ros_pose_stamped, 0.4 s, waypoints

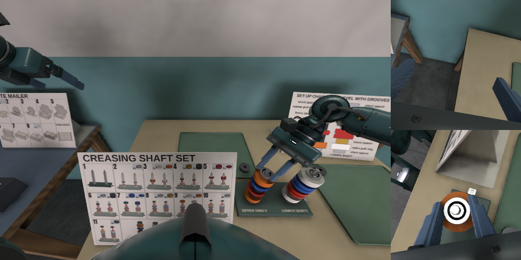R 320 -207 1018, -29 51 -81, 87 49 0, 35. L 502 409 1197, 62 0 -79, 0 -100 0, 110. Base. Head 0 41. Camera 113 0 1359, 75 0 -66, 0 -100 0
right_pose: {position: {x: 0.3200, y: -0.2070, z: 1.0183}, orientation: {x: -0.480, y: -0.820, z: -0.156, w: 0.269}}
right_gripper: {position: 0.0346}
left_pose: {position: {x: 0.5017, y: 0.4091, z: 1.1974}, orientation: {x: -0.946, y: 0.002, z: -0.325, w: 0.001}}
left_gripper: {position: 0.1100}
base: {forward: 0.0000, left: 0.0000, turn_left: 0.000}
head: {pan: -0.001, tilt: 0.722}

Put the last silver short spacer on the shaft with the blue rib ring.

right_pose: {position: {x: 0.3205, y: -0.2069, z: 1.0136}, orientation: {x: -0.481, y: -0.820, z: -0.156, w: 0.268}}
right_gripper: {position: 0.0244}
left_pose: {position: {x: 0.5018, y: 0.4091, z: 1.1973}, orientation: {x: -0.946, y: 0.002, z: -0.325, w: 0.001}}
